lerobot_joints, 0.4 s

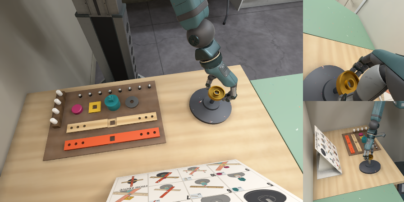R joints -57 71 74 -2 -1, 420 581 104, 1 0 -100, 53 84 0, 53, tips 15 11 125, 22 78 125, 4 78 126. Torso joints 820. Base. Camera 774 392 605, -51 -9 -86, -9 99 -5
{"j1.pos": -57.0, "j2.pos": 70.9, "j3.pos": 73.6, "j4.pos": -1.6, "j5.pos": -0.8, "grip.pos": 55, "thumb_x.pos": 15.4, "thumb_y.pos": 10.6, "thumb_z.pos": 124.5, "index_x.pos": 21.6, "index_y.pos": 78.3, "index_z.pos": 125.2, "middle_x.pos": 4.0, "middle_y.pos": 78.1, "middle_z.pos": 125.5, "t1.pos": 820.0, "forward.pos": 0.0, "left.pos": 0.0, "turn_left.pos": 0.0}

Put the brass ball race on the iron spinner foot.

{"j1.pos": -57.1, "j2.pos": 72.7, "j3.pos": 72.3, "j4.pos": -2.3, "j5.pos": -1.0, "grip.pos": 40, "thumb_x.pos": 16.1, "thumb_y.pos": 28.4, "thumb_z.pos": 122.5, "index_x.pos": 21.1, "index_y.pos": 66.3, "index_z.pos": 123.4, "middle_x.pos": 4.2, "middle_y.pos": 71.4, "middle_z.pos": 124.1, "t1.pos": 820.0, "forward.pos": 0.2, "left.pos": 0.0, "turn_left.pos": 0.0}
